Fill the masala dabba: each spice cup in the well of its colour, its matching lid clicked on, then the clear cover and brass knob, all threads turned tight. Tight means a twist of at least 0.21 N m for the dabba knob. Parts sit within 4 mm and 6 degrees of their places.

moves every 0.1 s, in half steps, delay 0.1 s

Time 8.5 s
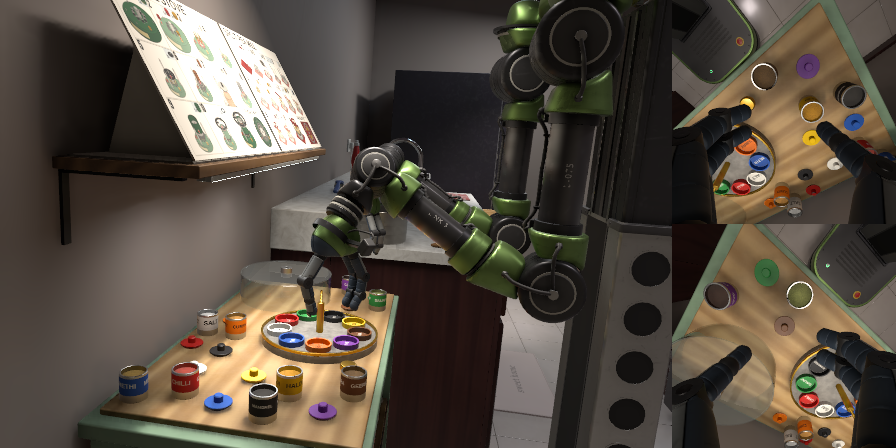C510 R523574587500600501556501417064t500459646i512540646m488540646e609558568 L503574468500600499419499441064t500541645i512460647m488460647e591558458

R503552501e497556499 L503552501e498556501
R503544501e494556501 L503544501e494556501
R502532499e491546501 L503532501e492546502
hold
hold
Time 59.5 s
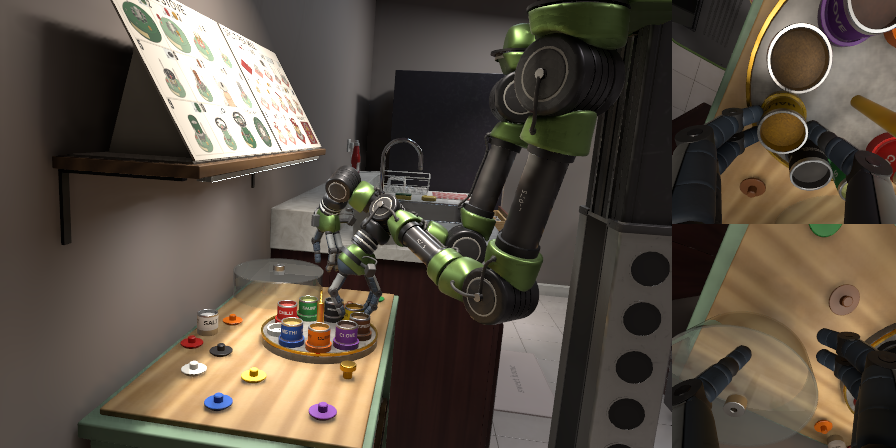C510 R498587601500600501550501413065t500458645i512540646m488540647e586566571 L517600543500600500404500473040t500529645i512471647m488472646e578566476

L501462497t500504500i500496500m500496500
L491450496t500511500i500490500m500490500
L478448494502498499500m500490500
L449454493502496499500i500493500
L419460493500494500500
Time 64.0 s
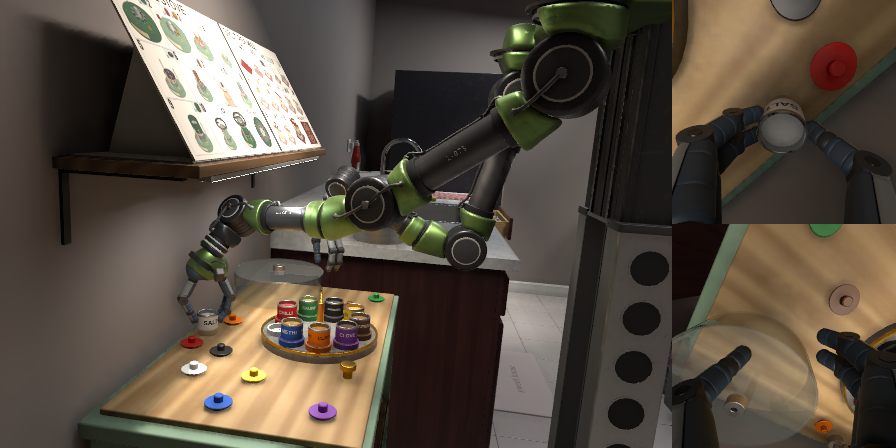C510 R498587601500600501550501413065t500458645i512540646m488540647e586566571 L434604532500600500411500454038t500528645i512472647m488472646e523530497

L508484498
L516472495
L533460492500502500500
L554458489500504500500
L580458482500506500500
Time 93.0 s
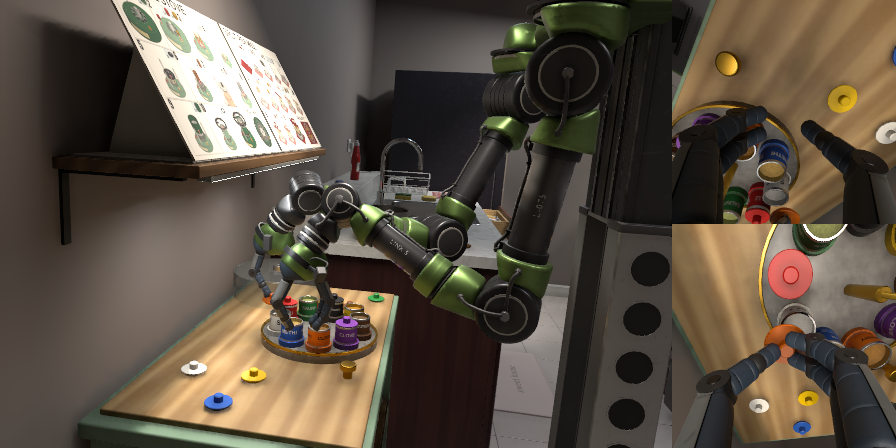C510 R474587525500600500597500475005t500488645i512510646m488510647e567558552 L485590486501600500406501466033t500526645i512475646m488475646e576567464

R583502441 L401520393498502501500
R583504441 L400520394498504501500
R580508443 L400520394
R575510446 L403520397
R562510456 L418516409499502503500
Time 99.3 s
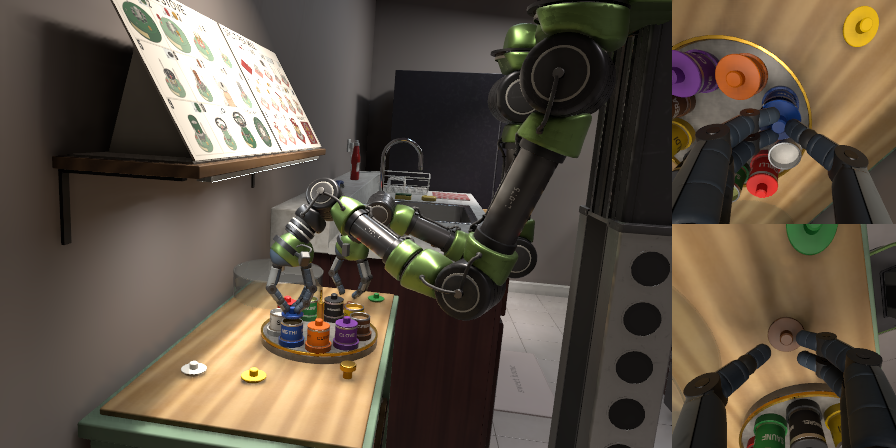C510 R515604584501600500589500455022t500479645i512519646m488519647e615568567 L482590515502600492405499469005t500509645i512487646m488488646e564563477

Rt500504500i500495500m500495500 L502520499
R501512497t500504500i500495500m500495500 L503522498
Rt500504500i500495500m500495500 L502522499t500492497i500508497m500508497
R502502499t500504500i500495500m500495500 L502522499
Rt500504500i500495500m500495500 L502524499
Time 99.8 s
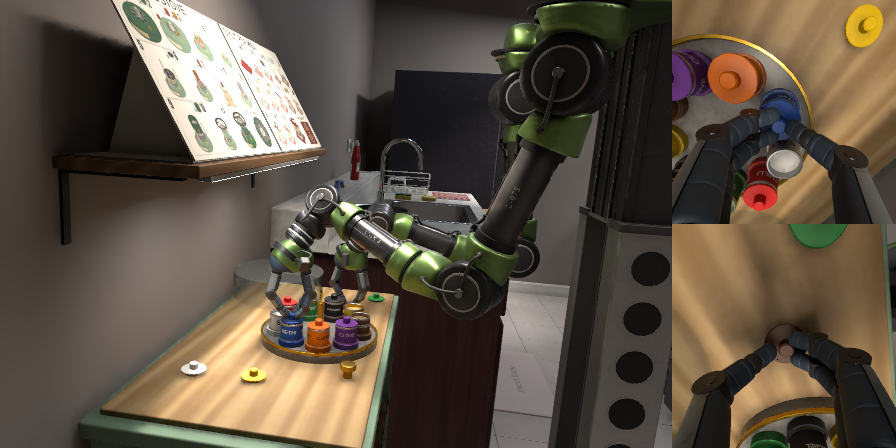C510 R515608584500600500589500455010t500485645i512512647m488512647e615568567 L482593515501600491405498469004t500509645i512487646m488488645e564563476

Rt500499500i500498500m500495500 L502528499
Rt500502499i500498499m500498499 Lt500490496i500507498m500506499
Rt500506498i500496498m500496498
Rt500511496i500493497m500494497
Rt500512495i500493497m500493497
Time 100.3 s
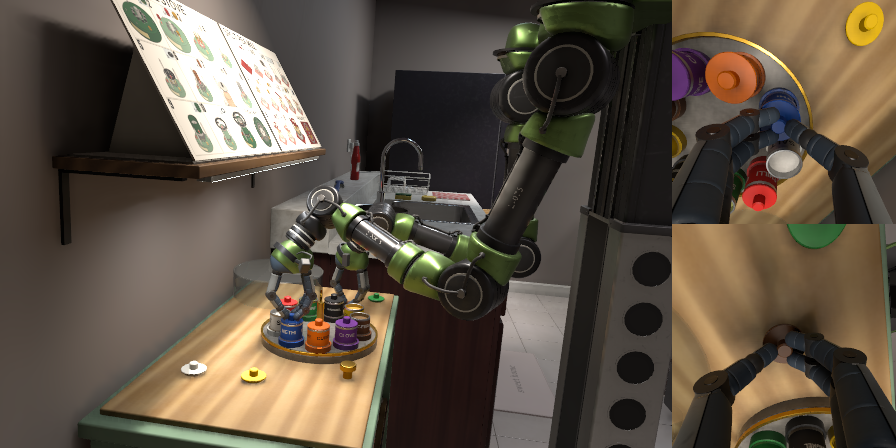C510 R516608584500600500589500455006t500487645i512510646m488509646e615568567 L481594515500600492405498469004t500509644i512487646m488488645e565563476

Ri500492497
Rt500510496m500493497
R499500498 L503524498t500493497i500505498m500505499
R500488496 L503514498t500498499i500502500m500502500
R498474489 L503502498498498497500t500501500i500499500m500499500
R501456474 L502498499t500502500i500498500m500498500
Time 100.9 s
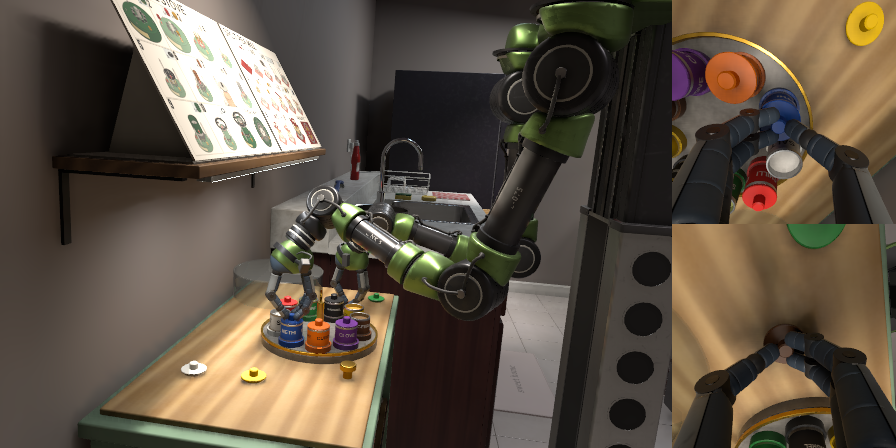C510 R516608583500600500589500455005t500487645i512510646m488509646e615568567 L482594515500600492405498469005t500509644i512487646m488488644e564564476

R503444454 L502496499t500503500i500496500m500496500
R509436429 L502484496t500505500i500495500m500495500
R512434411 L503470493498502501500t500516501i500488500m500486501
R514438399 L498460480498504501500i500488500m500486502
R512444391 L491462466500506500500t500510501i500494501m500492502
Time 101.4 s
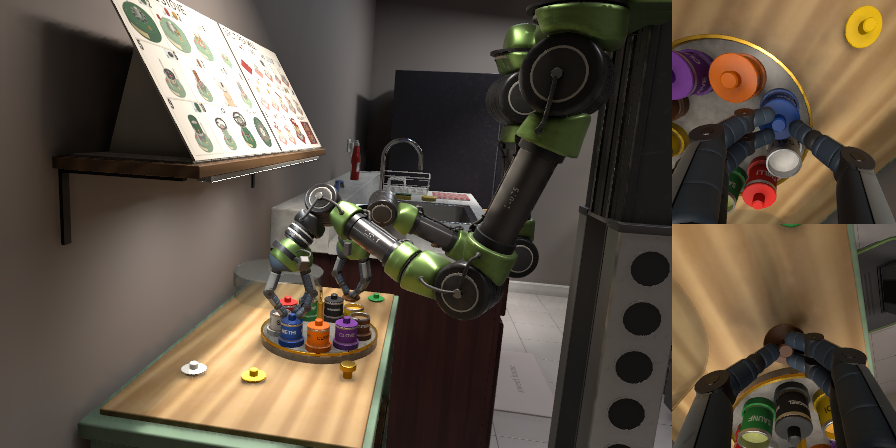C510 R517597572500600500589500455005t500487645i512510646m488509646e614568568 L481591514501600491405499469024t500520645i512479646m488479645e564563477

R508454388 L480478442500508500500m500499501
R505466388 L470496422500510500500
R503478384 L461514404500512500500i500501500
R503484380 L457526393500512500500
R503492380 L453534386500514500500
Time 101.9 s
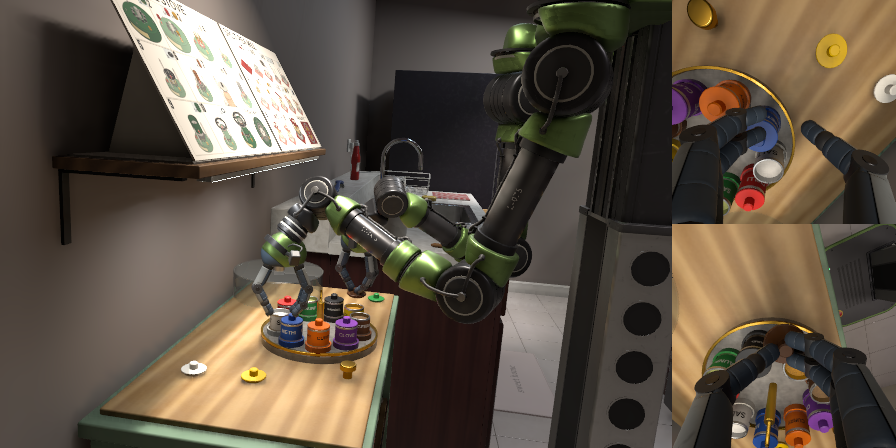C510 R518589550500600501589500455005t500487645i512510646m488509646e607568568 L476589501501600491403499475034t500526645i512475647m488475646e564564471

R503496384 L456536387500514500500
R503504403 L460534403501512502500
R503510424 L470526422499510503500
R504510451 L480516451
hold
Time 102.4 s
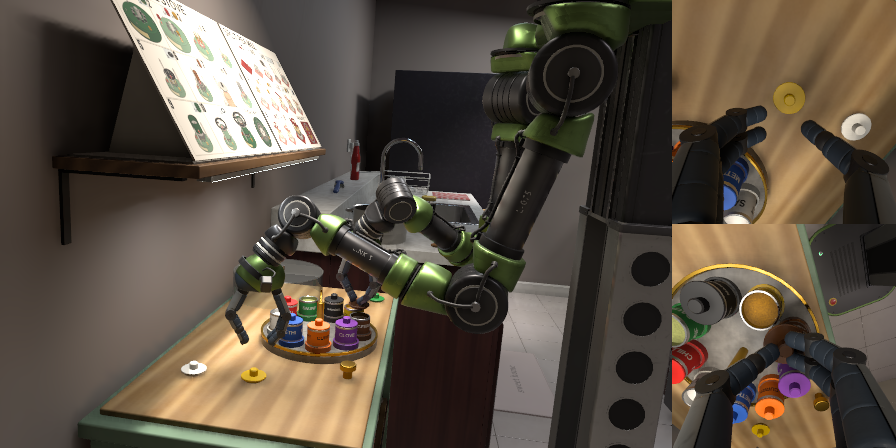C510 R518589530500600501589500455005t500487645i512510646m488509646e601568564 L468595481501600491401499483034t500526645i512475647m488475646e565565466

hold
L502500499
hold
hold
hold
R502504499 L503516501t500496500i500504500m500504500
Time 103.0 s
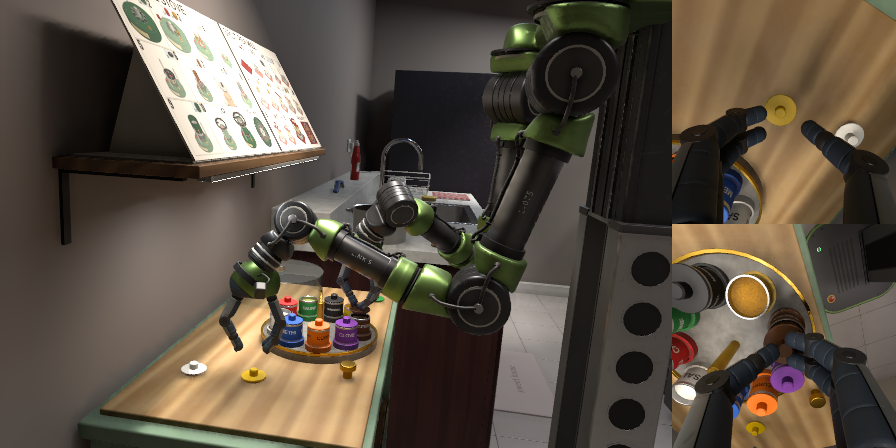C510 R518590528500600500589500455005t500487645i512510646m488509646e600568563 L467596479500600491401498484034t500526645i512475647m488475646e565565465

R502508499 L502534503i500505500
R503516498 L502552503t500495500i500505500m500504500
R503520501 L502558503t500495500i500505500m500504500
R503522501 L501552502t500496500i500505500m500504500
R503522501 L503542501t500496500i500505500m500504500
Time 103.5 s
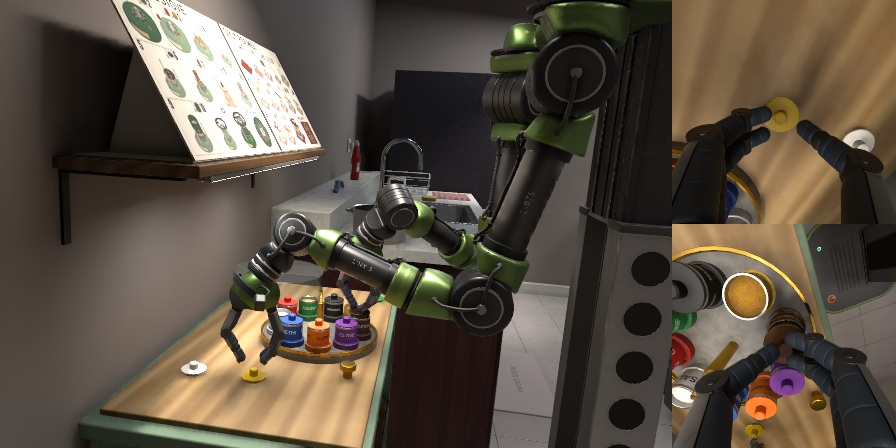C510 R518592528500600500589500455005t500487645i512510646m488509646e601568564 L467604480500600491401499484022t500520645i512481647m488480646e567565465

R503520501 Lt500496500i500505500m500504500
R502524499 Lt500496500i500505500m500504500
R502528499 L500504500t500496500i500505500m500504500
R503530501 Lt500496500i500505500m500504500
R501530502499500498500 Lt500501500i500505500m500504500
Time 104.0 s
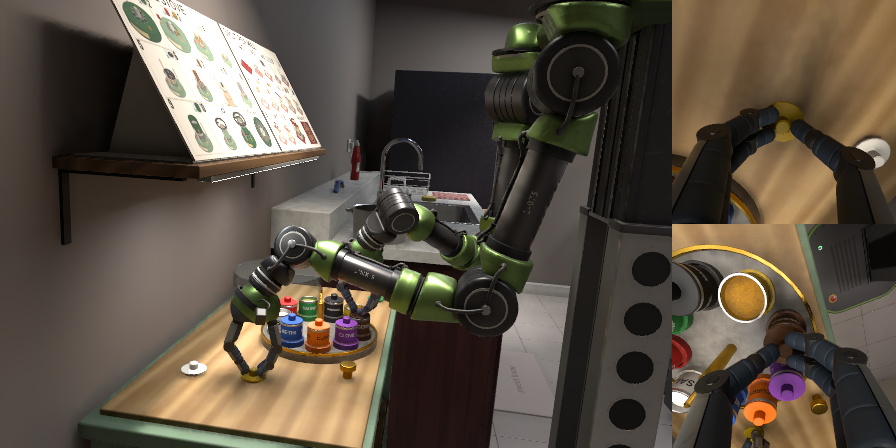C510 R519594528500600500589500455005t500487644i512509646m488509646e602568564 L468608480500600491401498484011t500514645i512488647m488485646e567565465

Lt500501500i500505500m500504500
Li500506500m500504501
Li500501499m500504500
Lm500505500
Li500499499m500506500
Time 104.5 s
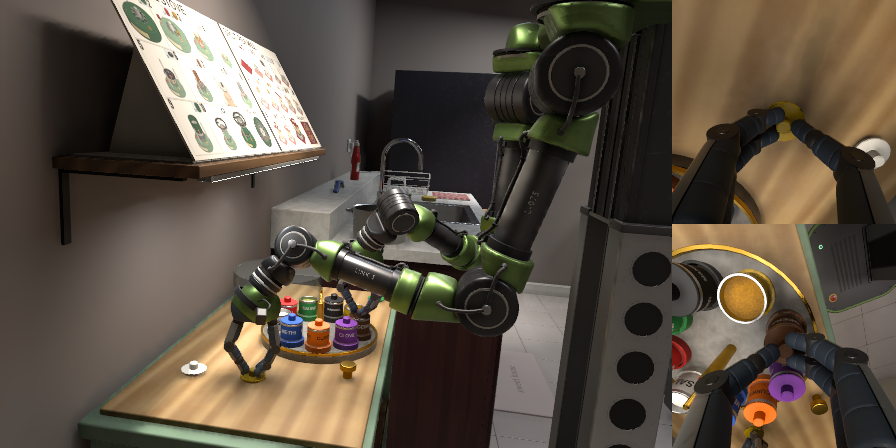C510 R519594528499600500589500455005t500488644i512510645m488509645e602568564 L468608480500600491401498484008t500516646i512492647m488489647e567566465

R502526499t500507498i500494499m500494499 Lt500497499i500504499m500502499
R502514499t500502499i500498499m500498499 Lt500492497i500507498m500505498
R500502500t500499500i500501500m500501500 L497504499500498500500t500488495i500509497m500507496
R500500500t500498500i500502500m500503500
R501496502t500496501i500504501m500504501 L500500500500500500500m500507497
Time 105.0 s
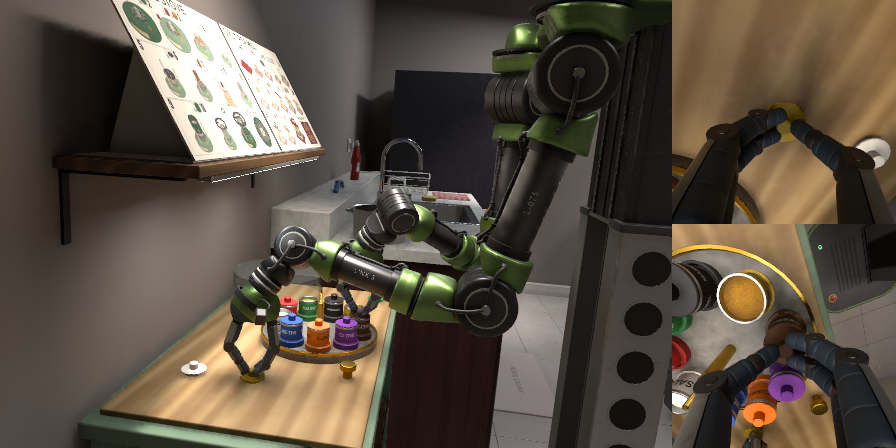C510 R519594528500600500589500455006t500487644i512510645m488510645e602568564 L468608480500600491401498484005t500514645i512494646m488491646e567566465

R504484502t500495500i500505500m500505500 L505486504i500508497m500508497
R507470508500502500500t500487501i500513501m500514501 L513468513
R512462523500504500500t500490501i500513501m500514501 L527444533504500500500
R518466545500506500500i500509501m500509501 L544428555509500499500
R523480577500508500500i500503500 L560422576513500499500
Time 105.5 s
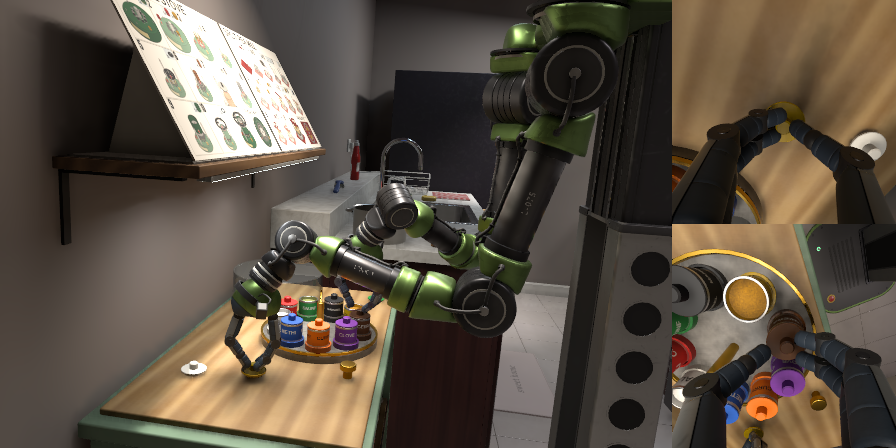C510 R519590529501600500589499454028t500477645i512521646m488521646e601568564 L469604482500600491401499484004t500514645i512494646m488491646e567566465

R528494605500510500500 L569422589515500498500
R530506624500512500500 L576426597
R532512632500512500500 L579434602
R532514635501514502500 L583448604504500500500
R532516635501514502500 L586464605
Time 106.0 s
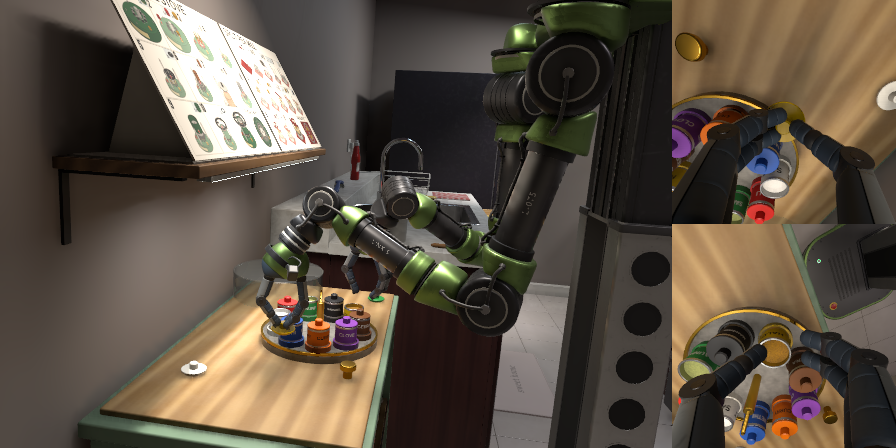C510 R524589551501600499585499448033t500475645i512524646m488524647e614568570 L483588501500600499401500484004t500514645i512494646m488491646e571566468

R532516635503514501500 L590476604
R533518637503514501500 L595484604
R533518637503514501500 L594490600
R533518637502514499500 L591500597
R532516635500512500500 L586514600
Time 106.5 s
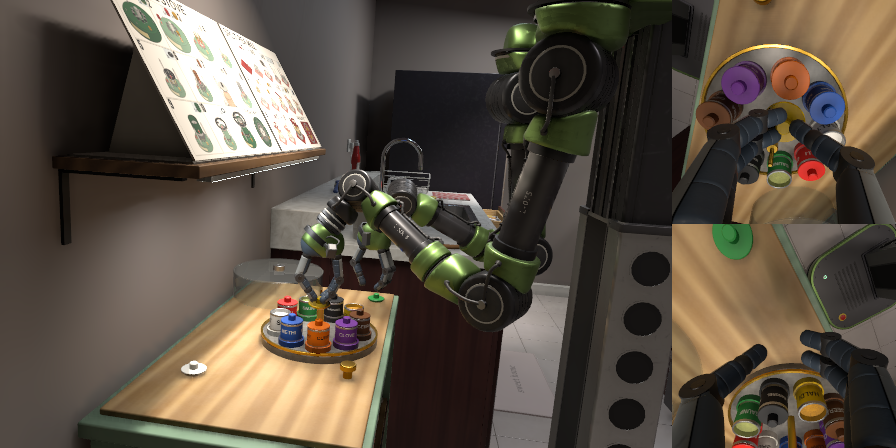C510 R529593579500600499580499440033t500474645i512524646m488524647e625567567 L500584522500600500401500484004t500514645i512494646m488491646e575566472

R530516631501512502500 L579526602
R527514615503512501500 L570528593
R522512592503510501500 L557524576
R515508556 L538516547t500491497i500509496
R507502528 L522508524
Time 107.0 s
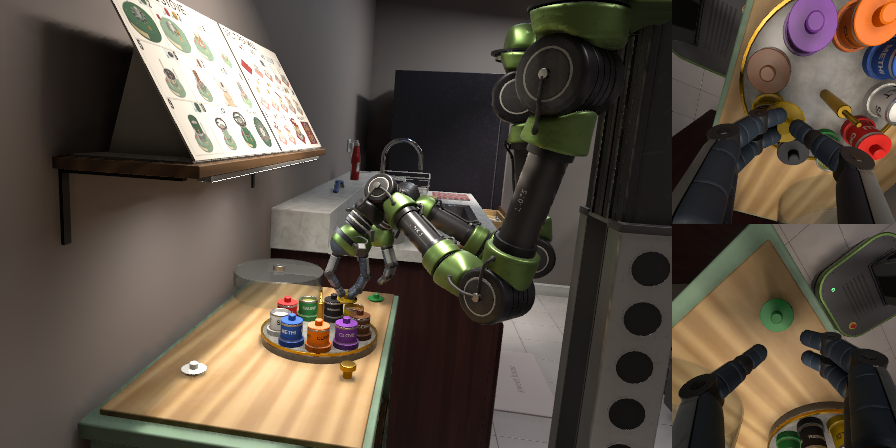C510 R534596602500600499575499434033t500474645i512524646m488524647e624566561 L514589541500600500401500484004t500514645i512494646m488491646e576566477

hold
hold
R502500499
hold
R502502499t500503500i500497500m500496500 L501498497499500498500
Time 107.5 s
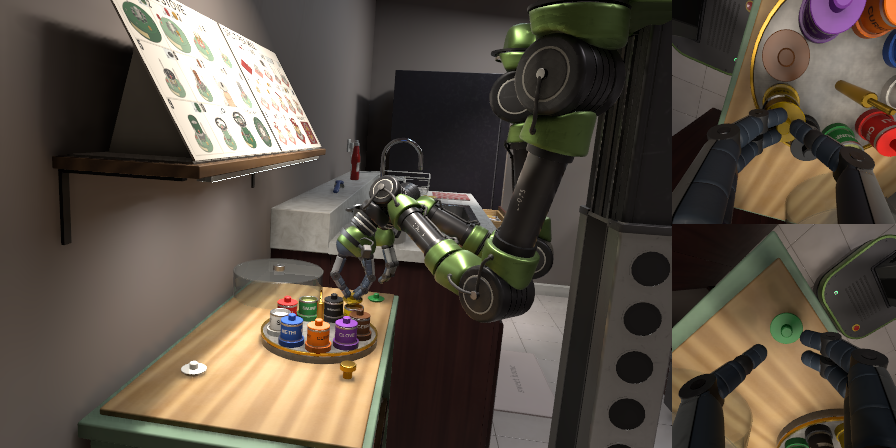C510 R535596604500600499574500433033t500474645i512524646m488524647e623567561 L516589543500600500401500484005t500514645i512495646m488491646e576565478

R501516497t500504500i500496500m500495500 L503498498492500495500
R502534496m500495500 L506500499485500490500
R502552496t500504500i500496500m500495500 L506504499481500488500
R502558496t500504500i500496500m500495500 L504510500482500490500
R501554497t500504500i500496500m500495500 L503514501489500493500
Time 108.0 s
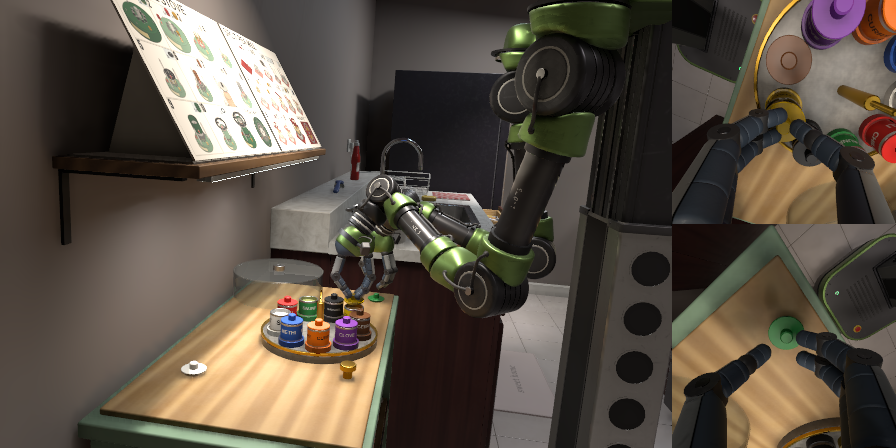C510 R535603604500600499574499433021t500480645i512519646m488518647e625566560 L516590543506599492401505483005t500514645i512495646m488491646e574564482

R501542497t500504500i500496500m500495500 L503518498
R502526499t500504500i500496500m500495500 L503520498
Rt500504500i500496500m500495500 L502520496
Rt500504500i500496500m500495500 L501520497
Rt500504500i500496500m500495500 L501520497
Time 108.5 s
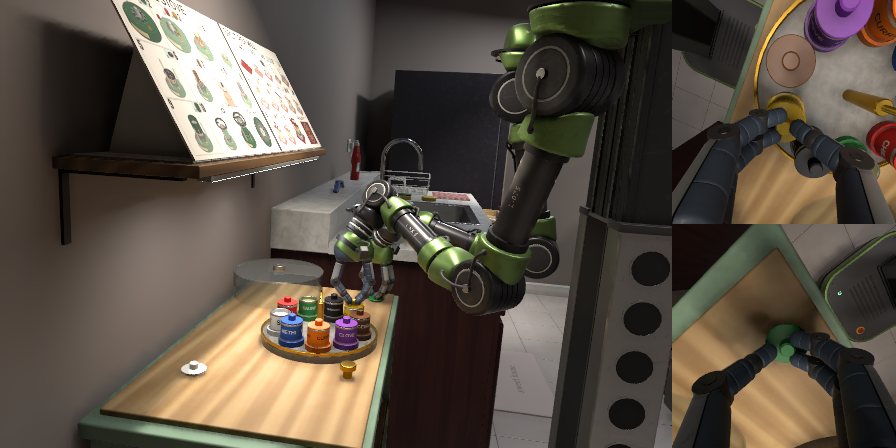C510 R535608604500600499574500433010t500486645i512514646m488511647e626566559 L517593543507599490402506483004t500514645i512494646m488491646e574564482

R502504499t500504500i500496500m500499500 L502524499
Rt500499500i500499500m500499500 L502526499m500507498
Rt500504498i500497498m500496498
Rt500508496i500494497m500493497
Rt500511496i500493498m500492497
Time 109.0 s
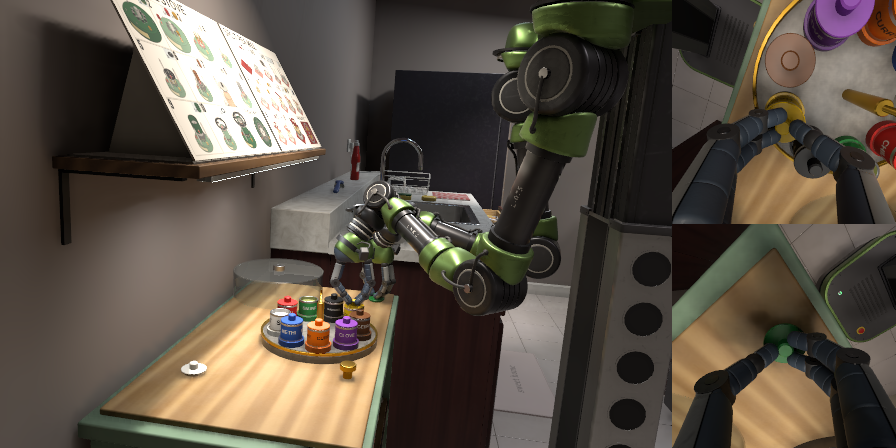C510 R535608604500600500574500433006t500487644i512511646m488509646e626566559 L516593543507599490402505483004t500513644i512494646m488490646e574564482

Rt500510496i500494498
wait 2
R497492499 L502512499t500495499i500504499m500504499
R495482496 L502502499t500499500i500501500m500501500
R486470488 L502500499t500502500i500499500m500498500
R477462477 L502498496t500503500i500497500m500497500
R466460462 L501484495t500505500i500496500m500496500
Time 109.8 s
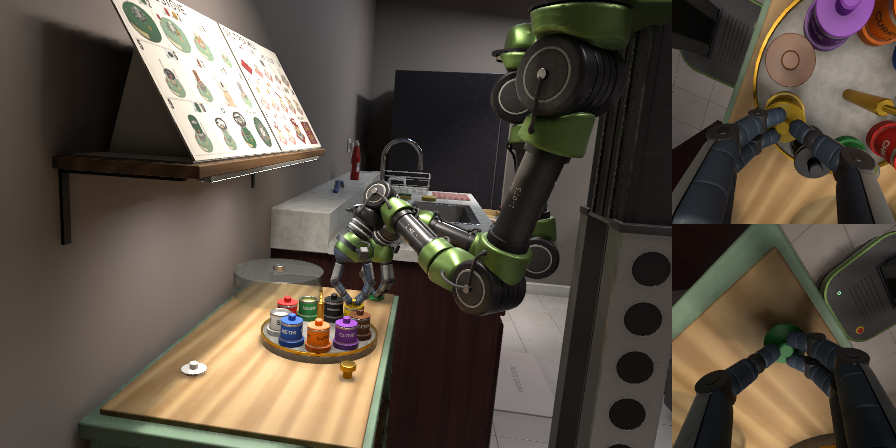C510 R534606603500600500574500433005t500488644i512511646m488509646e625566561 L516593543507599489402506483006t500514644i512493647m488489646e573564482

R456460449 L498470489t500509501i500487500m500491501
R447462438 L490460471t500512501i500482500m500487501
R440464431 L478462452t500507501i500486500m500490501
R438466427 L459468427i500493500
R435468427 L440474408i500498500m500498500
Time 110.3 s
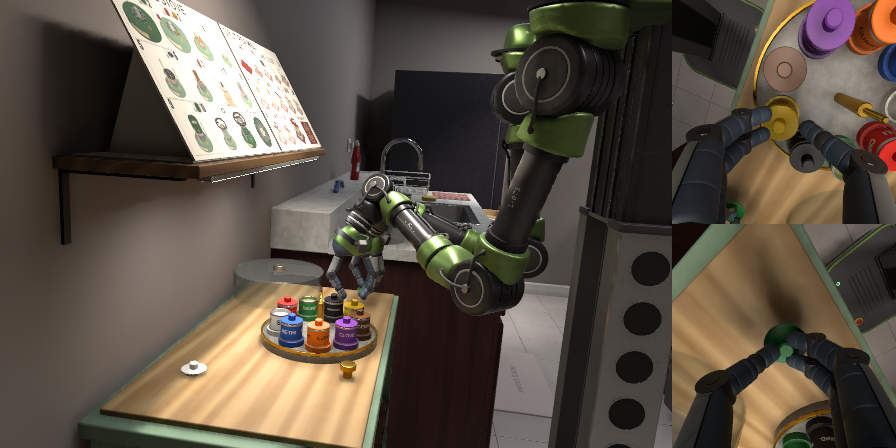C510 R524598593500600500574500433005t500488644i512511646m488509646e617568566 L514588538508599490402506483032t500526645i512476647m488477647e573564481

R434470425 L418482402
R434472425 L402488407
R434472425 L391492416
R435472427 L384496423
R435472427 L380498427
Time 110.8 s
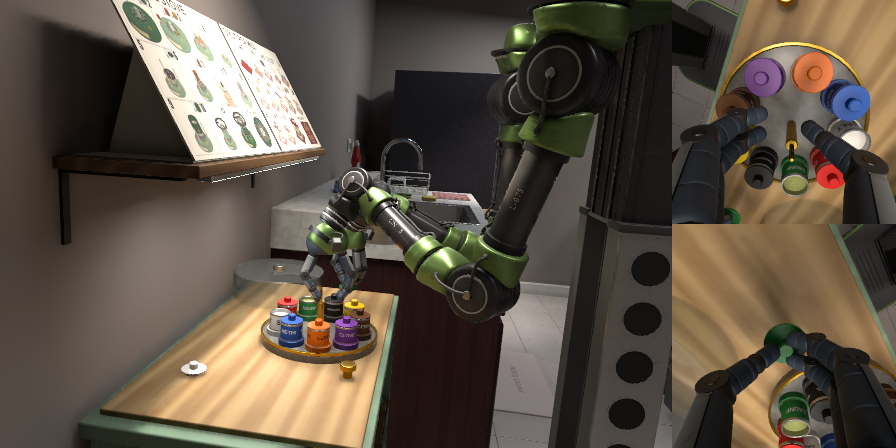C510 R511593578500600500574500433005t500488644i512511646m488509646e603568567 L497585520508599490402507483033t500526645i512476647m488475647e567564477

R434474428 L379500430
R433480426 L377500431
R433484426 L377500431
R436492429 L379504430
R441498433 L381506429499502503500
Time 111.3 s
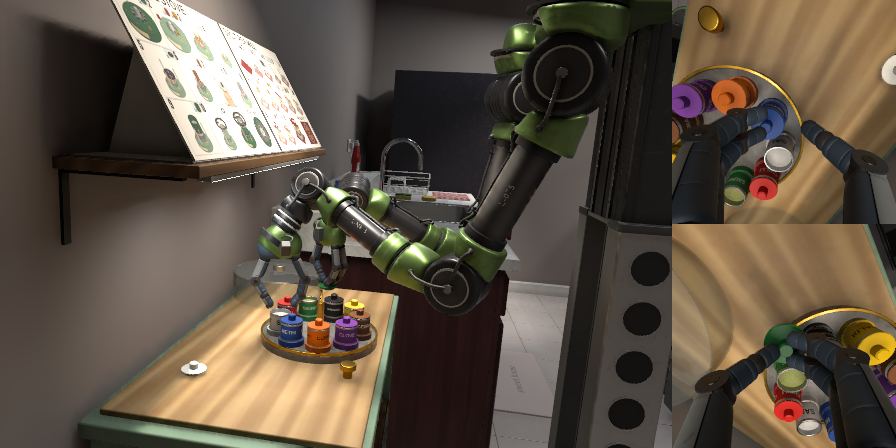C510 R497589563500600500574500433005t500488644i512511646m488509646e588566564 L473585507509599489402507483033t500526645i512476647m488475647e554560477

R450504444 L383514425
R462508455 L387522423
R477506474 L392534425
L401544428
L417546440
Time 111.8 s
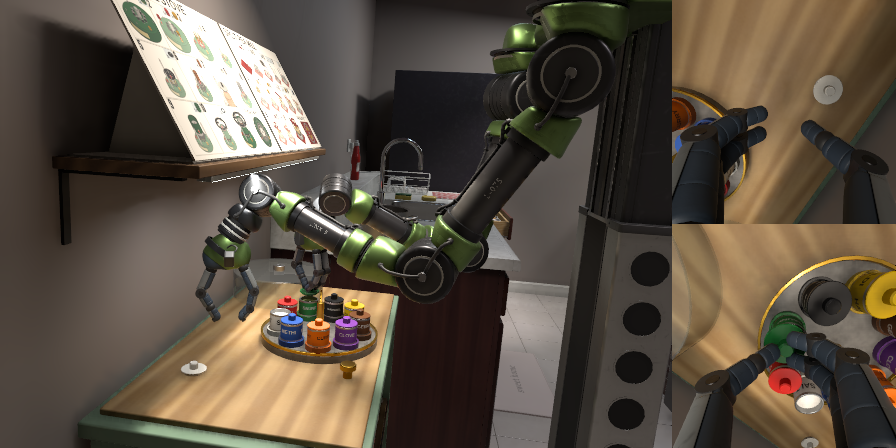C510 R489590554500600500574500433005t500488644i512511646m488509646e580564561 L449589492508599489401506484033t500526645i512476647m488475647e541554474

R502500499 L436542452
L461528470
hold
L495506496
hold
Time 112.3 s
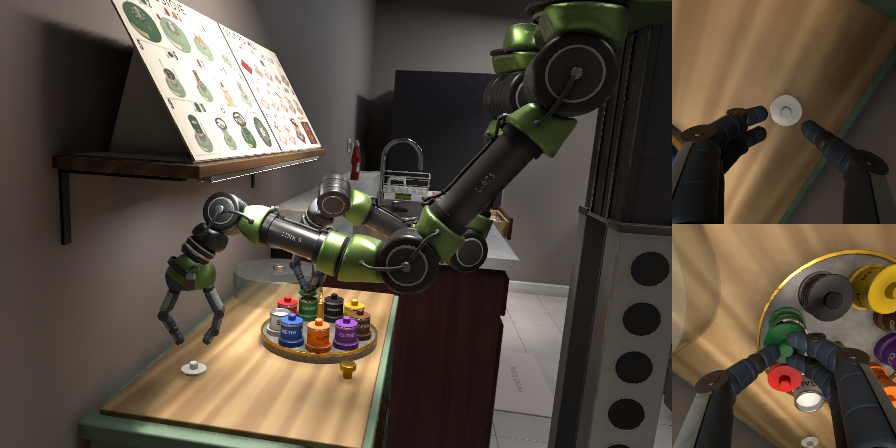C510 R488590553500600500574500433005t500488644i512511646m488509646e581564561 L439596484508599489401506484033t500526645i512476647m488475647e536551472

hold
hold
R503504498 L501516502t500495500i500505500m500506500
R505510497 L499532503
R505516497 L499550503t500495500i500505500m500506500
